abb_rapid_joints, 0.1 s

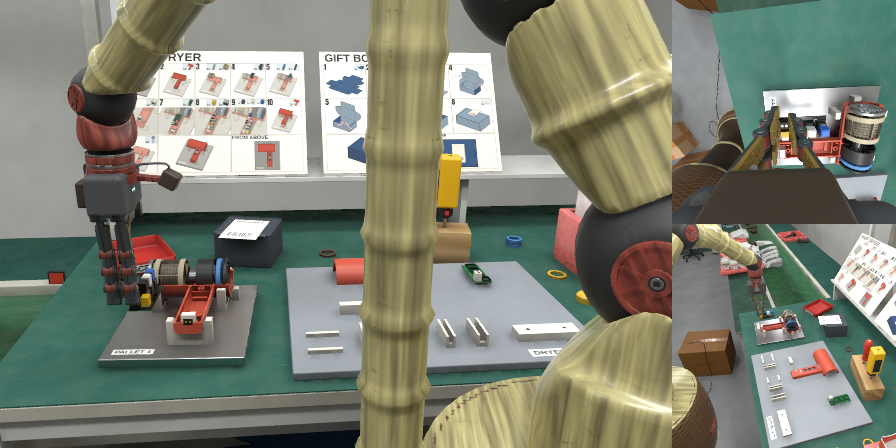R joints -60 31 25 72 0 52 -40, 371 594 107, 0 0 -100, 99 17 0, 13. Torso joints 316. Base. Camera -377 196 475, 94 11 -32, 12 -99 1
MoveAbsJ [-60.1,31.3,24.6,71.9,0.0,52.1,-39.7], vmax, fine, tool0;
g_MoveTo 13.1;
Set_torso [315.7];
Set_base [0.0,0.0,0.0];

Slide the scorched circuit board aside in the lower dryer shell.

MoveAbsJ [-61.0,33.1,25.1,70.9,0.4,50.3,-39.1], vmax, fine, tool0;
g_MoveTo 9.0;
Set_base [0.2,0.0,0.0];
